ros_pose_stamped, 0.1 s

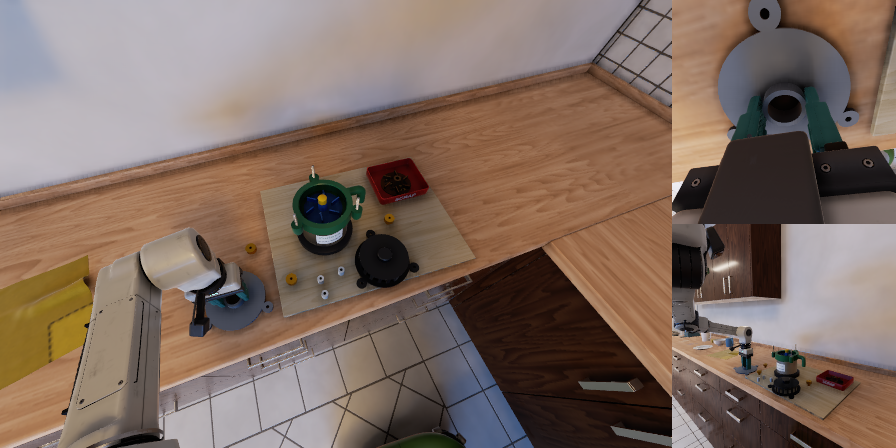R 717 370 23, 0 0 -100, 4 -100 0, 43. Base. Head -14 59. Camera 508 178 601, 50 -13 -86, -25 -97 0
pose: {position: {x: 0.7166, y: 0.3696, z: 0.0232}, orientation: {x: 1.000, y: 0.019, z: -0.002, w: 0.002}}
gripper: {position: 0.0431}
base: {forward: 0.0000, left: 0.0000, turn_left: 0.000}
head: {pan: -0.250, tilt: 1.026}

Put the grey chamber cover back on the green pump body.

pose: {position: {x: 0.7186, y: 0.3664, z: 0.0560}, orientation: {x: 1.000, y: 0.019, z: -0.001, w: 0.001}}
gripper: {position: 0.0336}
head: {pan: -0.248, tilt: 1.025}
